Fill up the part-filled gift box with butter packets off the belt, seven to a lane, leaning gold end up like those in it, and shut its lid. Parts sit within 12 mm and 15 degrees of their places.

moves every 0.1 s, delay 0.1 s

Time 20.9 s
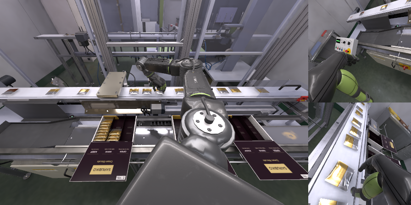C545 R511616401501600500597499478030t515516624i515578625m506544574r490541566l479539560e541555359 L376569240500600500583500444096t515512623i521394624m504394625r487393622l472396602e392556159 E444545

R505499499
R504499499
hold
hold
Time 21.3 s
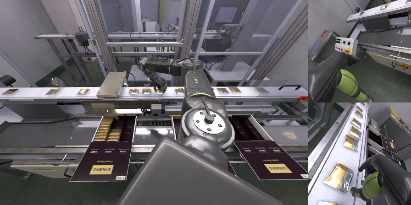C545 R512616401501600500597499478030t515516624i515578625m506544574r490541566l479539560e542555359 L376569240500600500583500444096t515512623i521394624m504394625r487393622l472396602e392556159 E444545

R500499499
R501499499
R503499499 B502501500
R505498499 B504503500
R506498499 B505504500
R508498499 B506505500
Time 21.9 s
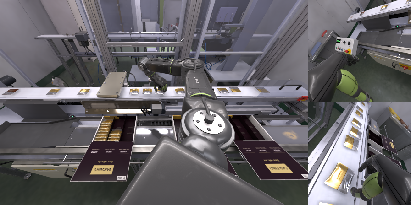C545 R514617401501600500597499478030t515516624i515578625m506544574r490541566l479539560e543555358 L376569240500600500583500444096t515512623i521394624m504394625r487393622l472396602e392556159 E444545

R511498499 B508506500
R512499499 B510507499
R513499499 B511507499
R514499500 B511508500
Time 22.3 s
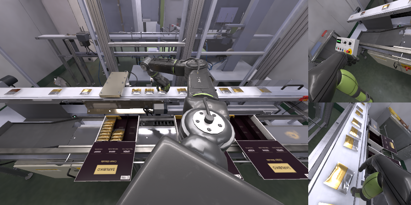C545 R518616401500600500597500478030t515516624i515578625m506544574r490541566l479539560e546555358 L376569240500600500583500444096t515512623i521394624m504394625r487393622l472396602e392556159 E444545

R515498500 B512508500
R516498499 B512509500
R516498499 B513509500
R516498499 B513510500
